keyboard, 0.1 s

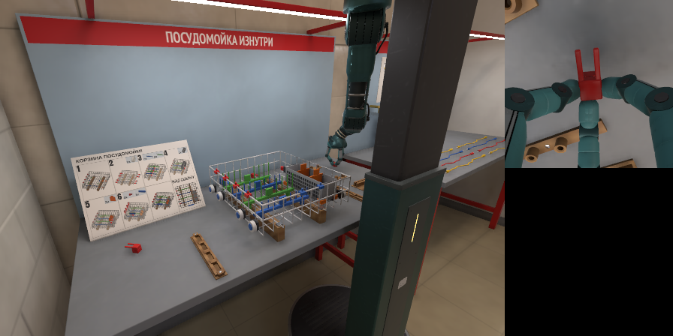R 445 453 1278, 1 100 3, 92 0 -40, 12, tips 0 -16 152, 17 10 153, -6 3 147. Base. Camera 505, -1 34 94, 100 4 0

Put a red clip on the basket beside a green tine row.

> a11 r1 w1 q4 x12
